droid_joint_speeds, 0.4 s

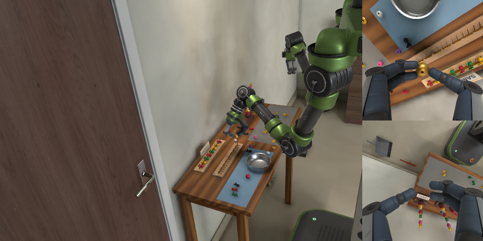R joints 34 14 128 -16 -105 -164, 421 -489 1028, 0 0 -100, -51 86 0, 24, tips 0 -21 129, 12 20 130, -12 20 131. L joints -28 15 103 -42 -107 -113, 523 70 904, 0 1 -100, 56 83 0, 18, tips 0 19 129, 12 -16 131, -12 -16 131. Torso joints 615. Base. Camera -116 1335 1880, 52 -68 -51, -83 -53 -15

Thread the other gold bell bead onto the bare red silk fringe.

[0.00, 0.00, 0.00, 0.00, 0.00, 0.00, 0.81, 0.000, 0.000, 0.000, 0.000, 0.000, 0.000, 0.000, 0.000, 0.000, -0.29, 0.46, -0.44, 0.01, 0.01, -0.03, 0.98, 0.000, 0.000, 0.000, 0.000, 0.000, 0.000, 0.000, 0.000, 0.000, 0.000, 0.000, 0.000, 0.000]
